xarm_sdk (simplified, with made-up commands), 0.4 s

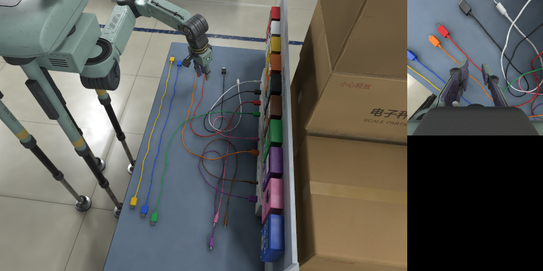R 572 190 99, 12 13 -98, 76 -65 0, 28. Base. Camera 693 -717 975, -8 56 -82, 99 14 0
arm.set_servo_cartesian([571.8, 189.6, 98.7, 179.7, -10.0, 49.1])
arm.set_gripper_position(199)
base.move(0.0, 0.0, 0.0)

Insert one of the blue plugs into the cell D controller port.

arm.set_servo_cartesian([503.9, 251.4, 93.4, 180.0, -10.2, 65.7])
